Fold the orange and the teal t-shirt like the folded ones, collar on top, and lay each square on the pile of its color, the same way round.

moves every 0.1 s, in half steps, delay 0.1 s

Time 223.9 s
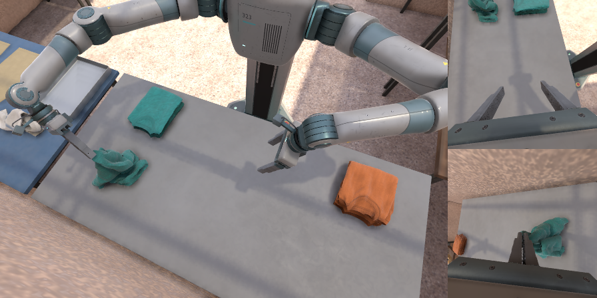C567 R377688327544580459425558532003e381638433 L532690323461591514538502593101e642621333

R535434503497500491500 L518482491503500511500
R537434504 L518484491502500513500
R539434504498498493500 L518484491502500513500
R540432505499498491500 L517484493504500512500
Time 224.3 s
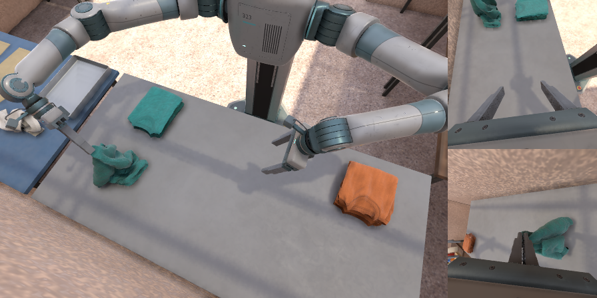C567 R382678327548577458428561531003e381634435 L535687322455588515537503593101e648624336

R543432504497498491500 L515484492504500512500
R543432504497498491500e503476499 L513484492504498512500
R545434504499498491500 L513484494504498512500
R545434504499498491500 L513482494504498512500
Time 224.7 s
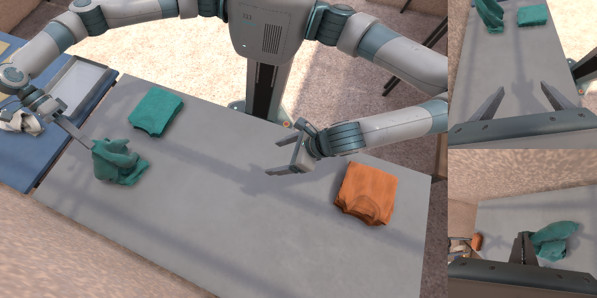C567 R388668327552575458430565530003e381631436 L537685320450585517537503593101e652626338

R547434505499498491500 L510482495504500514500
R545436504497498491500 L510482495504500514500
R543434504 L508482494502500513500
R545434504496500492500 L508482496503500511500
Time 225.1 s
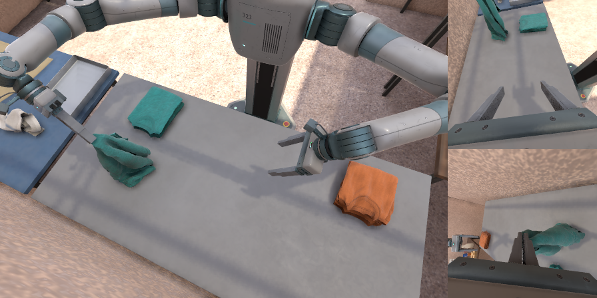C567 R395658327555572458433568529003e381628436 L538682319444580519536504593101e656629340

R545436504496500492500 L506482496503498511500
R547436505497498491500e506476496 L506482496504498512500
R547434505499498491500 L506482496504498512500e512506508
R549434506499498491500 L506480496504498512500
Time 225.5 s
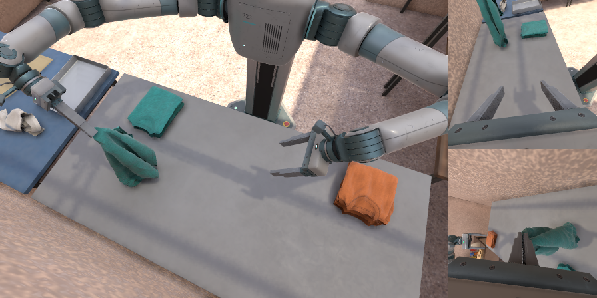C567 R402648328558569457436571527003e382624437 L539680318439576519535505593101e658631342

R551434506499498491500 L506480496504498512500
R551436506496498492500 L504480495504498512500
R551434506497498491500 L504480495504500512500
R553434505 L504478495504500514500
